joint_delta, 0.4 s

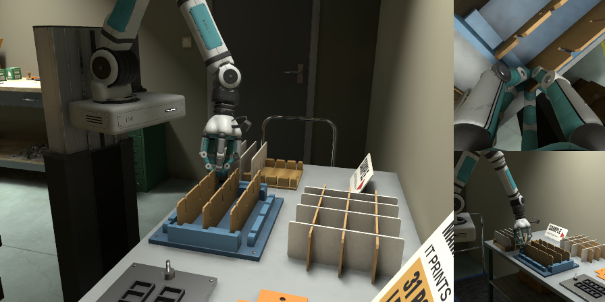R joints -11 20 133 -42 31 -149, 462 -11 73, 12 -33 -94, -96 -29 -2, 13, tips 0 -11 145, 9 -2 149, 9 14 146, -9 14 146, -10 -2 147. Torso joints 724. Base. Camera 1022 -809 416, -53 80 -28, 83 56 0

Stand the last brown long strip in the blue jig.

R500501500499498501516t500487500i516496497m503503500r496504500l486497500 B500500500
